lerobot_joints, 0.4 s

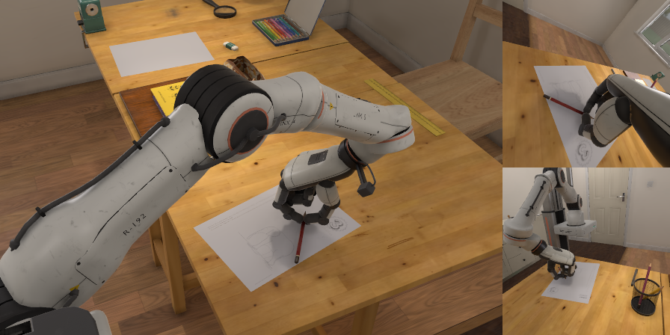R joints 75 58 65 -120 -97 75, 314 -549 22, 0 0 -100, 66 75 0, 0, tips 24 55 155, 27 76 157, 9 63 92, -14 60 81, -31 59 74. Torso joints 473. Camera -390 -107 864, 70 -32 -64, -41 -91 0
{"j1.pos": 74.6, "j2.pos": 58.2, "j3.pos": 65.0, "j4.pos": -120.0, "j5.pos": -96.7, "j6.pos": 74.5, "grip.pos": 0, "thumb_x.pos": 24.2, "thumb_y.pos": 55.4, "thumb_z.pos": 154.9, "index_x.pos": 26.6, "index_y.pos": 76.3, "index_z.pos": 157.3, "middle_x.pos": 9.5, "middle_y.pos": 62.9, "middle_z.pos": 91.7, "ring_x.pos": -13.9, "ring_y.pos": 59.9, "ring_z.pos": 81.2, "little_x.pos": -30.7, "little_y.pos": 58.5, "little_z.pos": 73.8, "t1.pos": 472.9}

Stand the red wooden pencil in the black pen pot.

{"j1.pos": 74.6, "j2.pos": 55.9, "j3.pos": 65.3, "j4.pos": -119.1, "j5.pos": -99.2, "j6.pos": 76.7, "grip.pos": 0, "thumb_x.pos": 24.9, "thumb_y.pos": 60.4, "thumb_z.pos": 152.7, "index_x.pos": 27.1, "index_y.pos": 71.6, "index_z.pos": 154.9, "middle_x.pos": 9.4, "middle_y.pos": 63.0, "middle_z.pos": 92.3, "ring_x.pos": -14.0, "ring_y.pos": 60.3, "ring_z.pos": 81.1, "little_x.pos": -30.2, "little_y.pos": 58.5, "little_z.pos": 73.7, "t1.pos": 472.8}
